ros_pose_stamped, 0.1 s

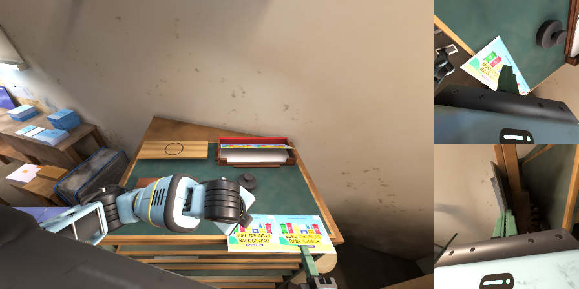R 352 -181 869, 97 23 -3, -3 -1 -100, 1. L 377 11 934, 37 -22 -90, 78 -46 43, 0. Base. Head 15 41. Camera 130 21 1423, 73 19 -66, 26 -97 0
right_pose: {position: {x: 0.3518, y: -0.1811, z: 0.8686}, orientation: {x: -0.564, y: 0.444, z: -0.432, w: 0.546}}
right_gripper: {position: 0.0013}
left_pose: {position: {x: 0.3773, y: 0.0111, z: 0.9337}, orientation: {x: 0.847, y: 0.484, z: 0.109, w: 0.190}}
left_gripper: {position: 0.0000}
base: {forward: 0.0000, left: 0.0000, turn_left: 0.000}
head: {pan: 0.258, tilt: 0.720}

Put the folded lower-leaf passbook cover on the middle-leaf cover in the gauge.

right_pose: {position: {x: 0.3525, y: -0.1799, z: 0.8909}, orientation: {x: -0.574, y: 0.446, z: -0.424, w: 0.541}}
right_gripper: {position: 0.0004}
left_pose: {position: {x: 0.3828, y: 0.0570, z: 0.9627}, orientation: {x: 0.847, y: 0.484, z: 0.109, w: 0.190}}
